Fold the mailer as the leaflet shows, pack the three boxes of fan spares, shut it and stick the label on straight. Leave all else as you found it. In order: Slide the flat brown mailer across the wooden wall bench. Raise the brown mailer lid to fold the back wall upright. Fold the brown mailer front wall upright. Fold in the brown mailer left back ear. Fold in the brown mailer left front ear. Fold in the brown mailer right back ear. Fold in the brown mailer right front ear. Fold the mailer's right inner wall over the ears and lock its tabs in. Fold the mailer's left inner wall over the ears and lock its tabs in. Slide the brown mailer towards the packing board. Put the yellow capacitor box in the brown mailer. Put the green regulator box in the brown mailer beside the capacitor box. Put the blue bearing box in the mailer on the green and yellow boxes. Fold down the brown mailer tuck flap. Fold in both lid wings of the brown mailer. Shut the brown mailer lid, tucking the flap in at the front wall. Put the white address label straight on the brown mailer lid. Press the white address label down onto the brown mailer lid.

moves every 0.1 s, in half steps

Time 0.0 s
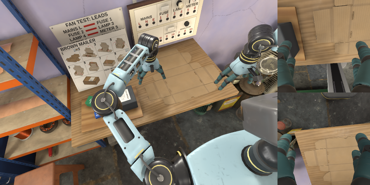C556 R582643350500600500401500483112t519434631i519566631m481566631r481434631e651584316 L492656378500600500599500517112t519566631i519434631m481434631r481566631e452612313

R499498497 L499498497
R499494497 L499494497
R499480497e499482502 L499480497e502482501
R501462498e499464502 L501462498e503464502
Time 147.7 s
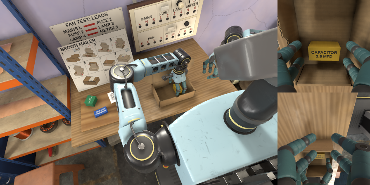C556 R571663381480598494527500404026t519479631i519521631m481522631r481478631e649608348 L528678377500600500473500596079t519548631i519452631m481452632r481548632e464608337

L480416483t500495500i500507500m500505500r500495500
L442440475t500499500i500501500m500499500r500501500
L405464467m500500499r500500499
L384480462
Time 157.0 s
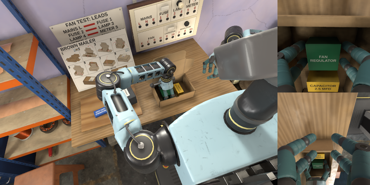C556 R571663381480598494527500404026t519479631i519521631m481522631r481478631e649608348 L512689373500600500473500596064t519540631i519460631m481460631r481540631e451610332

L500470496
L499438494
L496408491
L486400484t500499500i500501500m500502500r500498500
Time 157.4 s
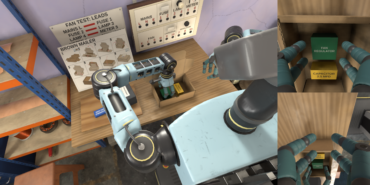C556 R571663381480598494527500404026t519479631i519521631m481522631r481478631e649608348 L512681372500600500473500596064t519540631i519460631m481460631r481540631e450606331

L459414479m500501500r500499500
L428438471
L402462464
L385476460
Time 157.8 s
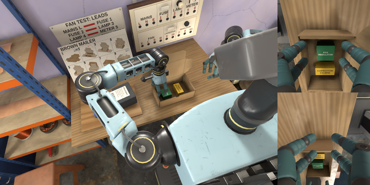C556 R571663381480598494527500404026t519479631i519521631m481522631r481478631e649608348 L502668368500600501473499596062t519539631i519461631m481461631r481539631e440600324

L378482460
L377484459e423490408
L374486460
L374490462499498502500
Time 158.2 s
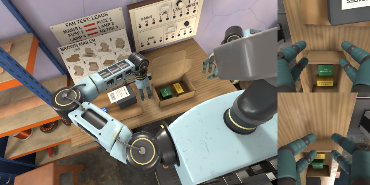C556 R571663381480598494527500404026t519479631i519521631m481522631r481478631e649607348 L478665361501600501473499596062t519539631i519461631m481461631r481539631e426599308

L374494467499496502500
L371498472499494502500
L370500474497492501500
L370502476497492501500
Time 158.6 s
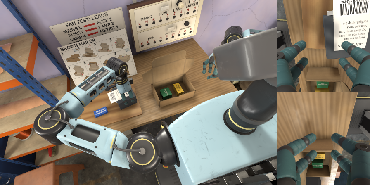C556 R571663381480598494527500404026t519479631i519521631m481522631r481478631e649607348 L456665356501600501469500595062t519539631i519461631m481461631r481539631e418601292

L370502476499492502500
L370504476499492502500
L370504476499490502500
L370502476499490502500
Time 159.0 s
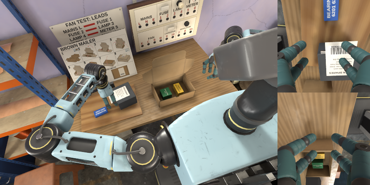C556 R571663381480598494527500404026t519479631i519521631m481522631r481478631e649607348 L433665353501600500465500594062t519539631i519461631m481461631r481539631e415604279

L369502478501490503500
L378502479501492503500
L414502483
hold
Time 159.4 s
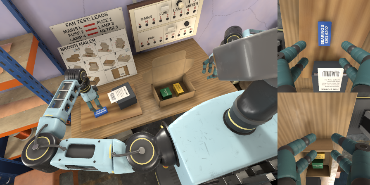C556 R570663381480598494527500404026t519479631i519521631m481522631r481478631e649607348 L415666350501600500461500592062t519539631i519461631m481461631r481539631e415605273

L486500496
hold
hold
hold
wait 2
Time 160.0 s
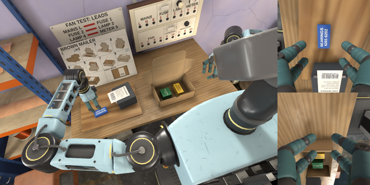C556 R570663381480598494527500404026t519479631i519521631m481522631r481478631e649607348 L414666350500600500461500592062t519539631i519461631m481461631r481539631e415605273

L503498499
hold
hold
hold
L501542498e502502508
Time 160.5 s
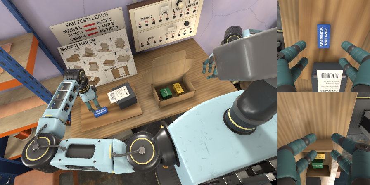C556 R570663381480598494527500404026t519479631i519521631m481522631r481478631e649607348 L414666350500600500461500592062t519539631i519461631m481461631r481539631e415605273

L501584498t500496500i500506500m500506500r500494500e501508513
L499606497t500497500i500503500m500503500r500497500e500514519
L499602497t500495500i500507500m500507500r500493500e500516522
L502586497t500499500i500501500m500501500r500499500
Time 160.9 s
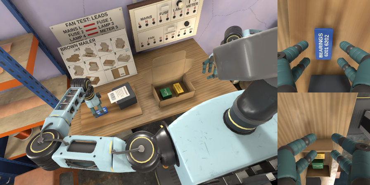C556 R570663381480598494527500404026t519479631i519521631m481522631r481478631e649607348 L414681350500600500461501592056t519536631i519464631m481464631r481536631e415607276

L502568497m500499500r500501500
L502542497i500498500m500498500r500502500
hold
L501506498
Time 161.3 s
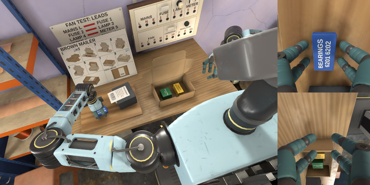C556 R570663381480598494527500404026t519479631i519521631m481522631r481478631e649608348 L414690350500600500461500592055t519536631i519464631m481464631r481536631e415608278

Lt500494500i500506500m500506500r500494500
L501500498t500499500i500502500m500502500r500498500
Lt500495500i500509499m500508499r500492499
Lt500491498i500516497m500515497r500486497
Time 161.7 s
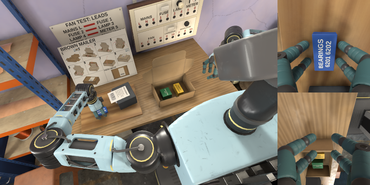C556 R571663381480598494527500404026t519479631i519521631m481522631r481478631e649608348 L414690350500600500461500592050t519533631i519466631m481467631r481533631e415609278

Lt500488498i500519496m500519496r500482496
Lt500488498i500518496m500517496r500484496
Lt500490499i500514497m500515497r500485497
hold
L501496498t500491498
L501480498i500514496m500515496r500485496
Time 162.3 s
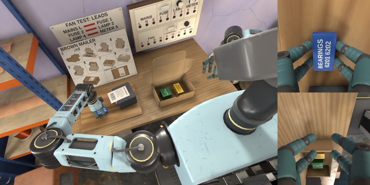C556 R570663381480598494527500404026t519479631i519521631m481522631r481478631e649608348 L414690350500600500461500592035t519526631i519475630m481475630r481526630e415609278

L501456498
L501420498
L503392499
L504378500
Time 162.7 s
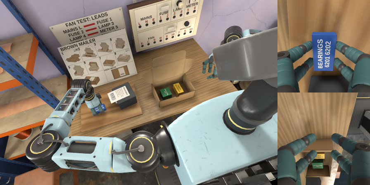C556 R570663381480598494527500404026t519479631i519521631m481522631r481478631e649608348 L414679350500600501461499592035t519526630i519475630m481475631r481526631e415607275

L512380500
L534402503
L561430508498504499500
L591462513498506499500e503482528
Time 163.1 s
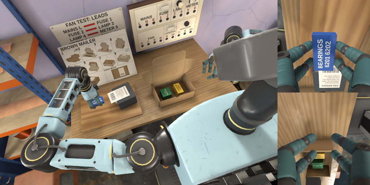C556 R570663381480598494527500404026t519479631i519521631m481522631r481478631e649608348 L419662350500600501461499592035t519526630i519475630m481475631r481526631e415604273

L613484516498508499500
L627496517500508500500
L631500517500510500500
L631502517500510500500
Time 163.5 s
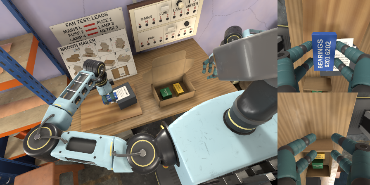C556 R570663381480598494527500404026t519479631i519521631m481522631r481478631e649608348 L439660354499600500465499594035t519526630i519475630m481475631r481526631e415601281

L631502517498510499500
L630502519499508497500e524482582
L630502519499508497500
L629504521501506498500
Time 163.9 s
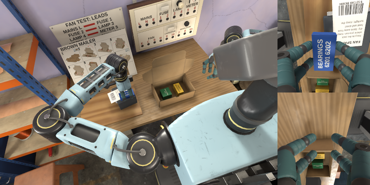C556 R570663381480598494527500404026t519479631i519521631m481522631r481478631e649607348 L461660357499600500470500596035t519526630i519475630m481475631r481526631e419599294

L629508525501506498500
L626512529
L626516533
L626518533
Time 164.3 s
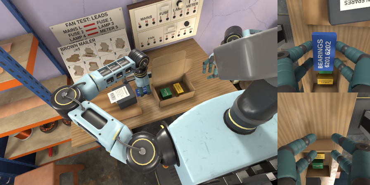C556 R571663381480598494527500404026t519479631i519521631m481522631r481478631e649607348 L483662363499600500473500596035t519526630i519475630m481475631r481526631e428598311

L627518536e582500591
L627516536
L627518536
L625518535
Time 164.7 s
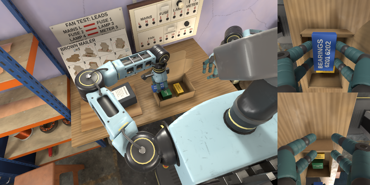C556 R571663381480598494527500404026t519479631i519521631m481522631r481478631e649608348 L502665368499600499473500596035t519526630i519475630m481475631r481526631e443598326

L617516532
L583510522
hold
L513502501
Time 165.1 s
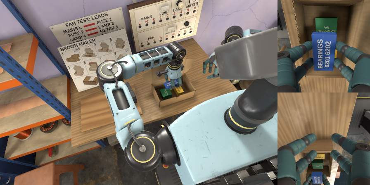C556 R571663381480598494527500404026t519479631i519521631m481522631r481478631e649608348 L521668374499600499473501596035t519526630i519475630m481475631r481526631e456600334

L501500498
hold
L501506498
L506540506
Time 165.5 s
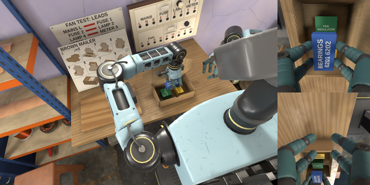C556 R571663381480598494527500404026t519479631i519521631m481522631r481478631e649608348 L521668374500600500473500596035t519526630i519475630m481475631r481526631e457601334

L511578512
L510586511
L506568506t500494498i500511497m500511497r500489497
L502538501t500498499i500504499m500504499r500496499
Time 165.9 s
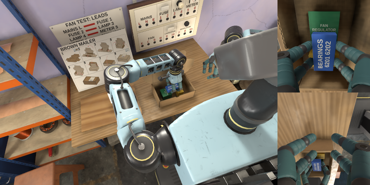C556 R571663381480598494527500404026t519479631i519521631m481522631r481478631e649608348 L523681376500600499473501596035t519526630i519475630m481475631r481526631e460607336

Lt500501500i500499500m500499500r500501500
Lt500503500i500497500m500497500r500503500
Lt500504500i500496500m500496500r500504500
hold
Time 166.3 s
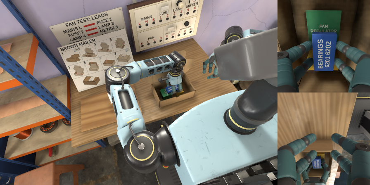C556 R571663381480598494527500404026t519479631i519521631m481522631r481478631e649608348 L523683376500600500473500596040t519529630i519472631m481472631r481528631e461608336

L499500497m500497500r500503500
Lm500497500
Li500499500m500497500r500502500
Lm500497500r500502500
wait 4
L497500498
Lm500499501
Lm500500501
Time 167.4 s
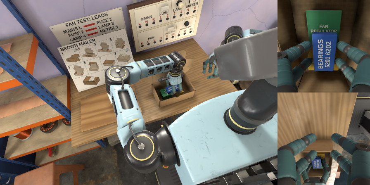C556 R571663381480598494527500404026t519479631i519521631m481522631r481478631e649608348 L523683376500600500473500596045t519531630i519470630m481468631r481531630e460608336

hold
Lr500499500
hold
R498494499499500502500 L498496496m500501500
R497476508496500514500 L499470494
R495454516493500526500 L497438493t500495501i500504501m500505500r500496501
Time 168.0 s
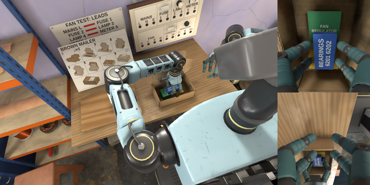C556 R571662381478597493527499404026t519479631i519521631m481522631r481478631e649608348 L523682376500600500473500596045t519531630i519470630m481469631r481531630e460608336

R494438520491500537500 L487414487503500492500t500491501
R495434523490500541500 L471408479505500484500t500496501i500504501m500505500r500496501
R495432523489500543500 L445420472508500472500t500495500i500505500m500505500r500495500
R494432525489500540500 L424434470509500463500i500505500m500505500r500495500
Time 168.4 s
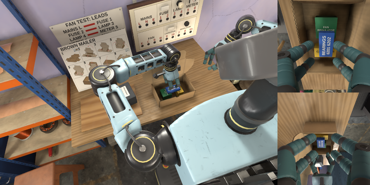C556 R570651385456589487527500404026t519479631i519521631m481522631r481478631e652607344 L519667373508600503473499596034t519525631i519474631m481474631r481527631e450601331

R491432525489500540500 L413442468511500457500t500496499i500505499m500504499r500496499
R489436524489500543500t500499500 L409446468510500454500t500493498i500510497m500509497r500491497
R483442527489502543500 L409446468511502453500t500498500i500504499m500504499r500496499e394514376
R474450529489502543500 L410446471511502453500t500501501i500499501m500500501r500500501
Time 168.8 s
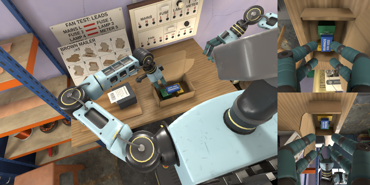C556 R567638391434572481527500404027t519478631i519521631m481522631r481478631e653607343 L502656368537592511473500596021t519519630i519482630m481481629r481519630e428603312

R455460533490500541500 L411442476513500454500
R437472538490500541500 L414436486512500455500r500502501
R423482543490500541500 L417424499512500455500t500501500i500498500
R420490544491500540500e455518547 L425416514511500453500
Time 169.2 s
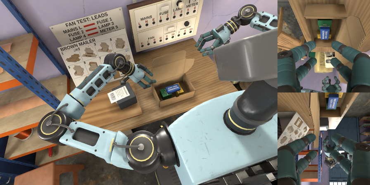C556 R555633398418553477528501404027t519478631i519521631m481522631r481478631e648609349 L488644366560578517473499596027t519522631i519478631m481478631r481522631e418606291

R443496530495502530500 L434416525513500454500
R470498514 L450428534514500452500
L474454545516500453500
L494482553516500453500
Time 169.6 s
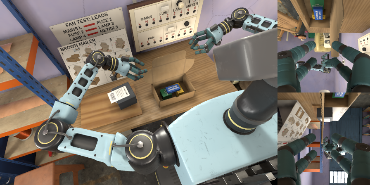C556 R550632401413544477527502404027t519478631i519521631m481522631r481478631e644611353 L481633372579556523473499596028t519522631i519478631m481478631r481522631e416608286

L511506561515500455500
L518516561515500458500
L515514543510500469500
L508508521506498483500
